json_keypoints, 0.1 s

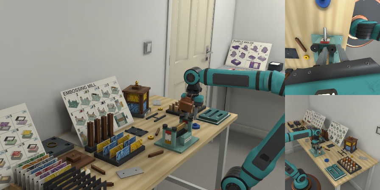R 338 -35 126, 0 0 -100, -100 -7 0, 33. Base. Camera -57 1508 756, 38 -87 -31, -91 -41 2
{"arm": {"points": [338.2, -34.9, 245.9, 364.8, -33.0, 125.9, 312.0, -36.8, 125.9]}, "base": [0.0, 0.0, 0.000]}

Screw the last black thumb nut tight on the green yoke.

{"arm": {"points": [338.9, -34.8, 245.5, 365.2, -31.8, 125.5, 312.5, -37.7, 125.6]}}
